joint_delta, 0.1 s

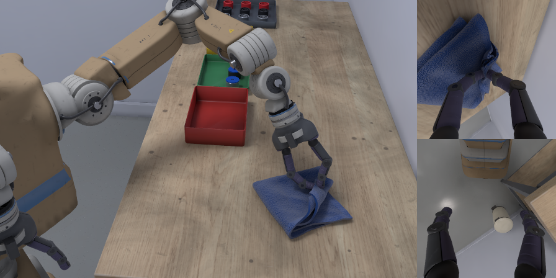R joints 128 -12 -87 90 -84 34 105, 283 22 968, 0 0 -100, 0 100 0, 126, tips 0 -74 146, 0 74 147. L joints 16 113 -14 104 -54 5 -37, 402 603 947, 53 14 -84, 66 54 51, 0, tips 0 7 145, 0 -10 146. Torso joints 390. Camera 851 -51 1603, -63 51 -58, 63 78 0

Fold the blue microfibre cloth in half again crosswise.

L495506511503493504512499t500469479i500543468
